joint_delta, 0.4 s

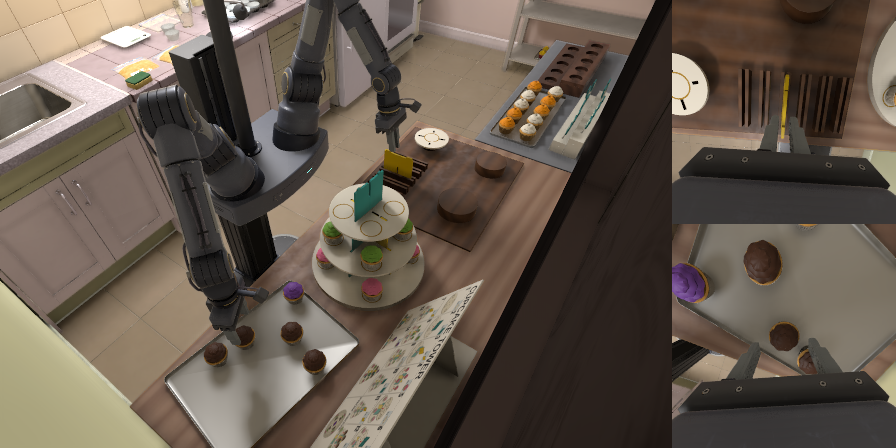R joints 24 29 -20 94 -5 44 -67, 401 -488 91, 3 2 -100, 50 -87 0, 69. L joints -33 18 -42 126 -13 27 4, 384 248 138, 19 0 -98, 1 -100 0, 14. Torso joints 590. Base. Camera 920 -751 988, -42 53 -73, 81 58 -4

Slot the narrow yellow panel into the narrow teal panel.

L557553536508533439474500 B500500500
